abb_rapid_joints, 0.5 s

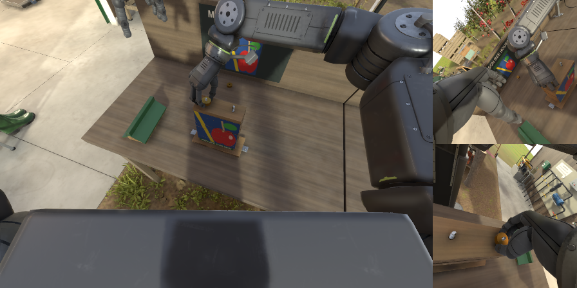R joints 98 18 -98 83 133 -71 -72, 456 35 213, 0 0 -100, -62 78 0, 18, tips 13 23 104, 20 55 105, 4 53 103, -8 34 52, -17 33 47. L joints 130 53 -101 108 109 -67 16, 483 148 402, 0 1 -100, -76 65 0, 73, tips 12 3 105, 18 -82 106, 4 -83 106, -10 -83 102, -23 -82 89. Torso joints 714. Base. Camera 120 1 566, 47 1 -88, 1 -100 0
T_ROB_R: MoveAbsJ [97.8,18.5,-98.0,83.1,132.9,-71.4,-72.1], vmax, fine, tool0;
T_ROB_R: g_MoveTo 18.4;
T_ROB_R: Set_thumb [12.8,23.3,103.8];
T_ROB_R: Set_index [20.4,55.1,104.7];
T_ROB_R: Set_middle [4.4,53.4,103.5];
T_ROB_R: Set_ring [-8.0,33.7,52.3];
T_ROB_R: Set_little [-17.4,33.4,46.9];
T_ROB_L: MoveAbsJ [129.8,52.8,-101.0,107.8,108.8,-67.0,16.3], vmax, fine, tool0;
T_ROB_L: g_MoveTo 73.0;
T_ROB_L: Set_thumb [12.4,3.1,104.6];
T_ROB_L: Set_index [18.1,-82.3,105.9];
T_ROB_L: Set_middle [3.7,-82.7,105.6];
T_ROB_L: Set_ring [-10.5,-83.1,101.9];
T_ROB_L: Set_little [-22.9,-82.0,88.6];
Set_torso [714.4];
Set_base [0.0,0.0,0.0];

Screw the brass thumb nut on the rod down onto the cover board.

T_ROB_R: MoveAbsJ [110.3,26.0,-112.1,103.4,119.1,-38.7,-22.1], vmax, fine, tool0;
T_ROB_R: g_MoveTo 3.4;
T_ROB_R: Set_thumb [17.4,52.2,91.8];
T_ROB_R: Set_index [18.4,42.1,100.7];
T_ROB_R: Set_middle [4.3,44.1,99.7];
T_ROB_R: Set_ring [-7.9,33.6,49.1];
T_ROB_R: Set_little [-17.3,33.4,43.8];
T_ROB_L: MoveAbsJ [129.6,52.8,-101.1,107.6,108.8,-67.0,16.1], vmax, fine, tool0;
T_ROB_L: Set_thumb [12.3,3.1,104.6];
T_ROB_L: Set_middle [3.7,-82.5,105.6];
T_ROB_L: Set_ring [-10.4,-83.8,101.8];
T_ROB_L: Set_little [-22.9,-82.1,88.5];
Set_base [-0.1,0.0,0.0];
